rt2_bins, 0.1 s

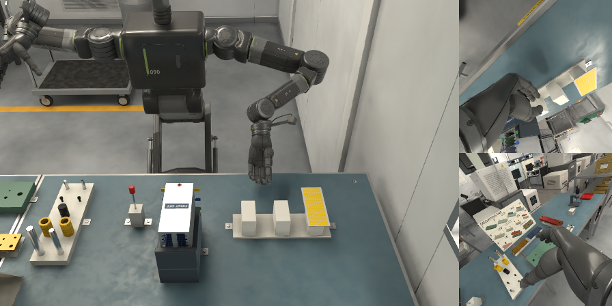R 377 -395 343, 70 36 -62, 44 -90 -2, 96, tips 15 -12 123, 21 106 124, 4 106 125, -13 107 122, -28 104 102. L 546 339 85, 100 -2 -2, 2 0 100, 15, tips 14 -31 125, 21 -62 125, 4 -62 125, -12 -63 122, -28 -66 110. Base. Camera 1498 210 966, -77 1 -64, 2 100 -1

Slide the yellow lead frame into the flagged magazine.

0 128 128 128 128 128 128 0 128 128 128 128 128 128 128 128 128 128 128 128 128 128 128 129 147 126 128 128 128 215 128 128 128 128 128 128 128 128 128 128 128 128 128 128 128 128 128 128
